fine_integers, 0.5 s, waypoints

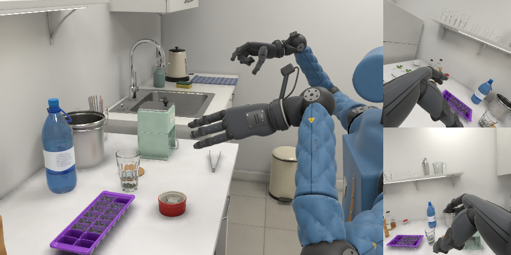R 488 -335 425, 46 66 -60, 89 -28 37, 50, tips 17 0 124, 27 88 125, 6 44 75, -13 40 67. L 504 225 384, 61 -62 -49, -73 -69 -3, 96, tips 17 13 122, 29 -106 124, 6 -107 125, -18 -107 121. Camera 401 1043 670, 18 -93 -33, -98 -20 1
48802,-33545,42496,-19797,-17402,-12761,4998,1697,-48,12412,2731,8805,12537,560,4397,7477,-1311,4028,6653,50429,22502,38393,22260,-9794,13126,9600,1683,1261,12197,2905,-10594,12350,560,-10686,12460,-1799,-10705,12098

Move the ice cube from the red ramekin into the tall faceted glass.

54013,-25109,38409,-17142,-21815,-10802,2263,1701,1738,12347,2542,6760,12514,560,4395,7465,-1305,4029,6642,50420,22538,38395,22241,-9801,13147,9600,1683,1261,12197,2905,-10594,12350,560,-10685,12460,-1800,-10705,12098
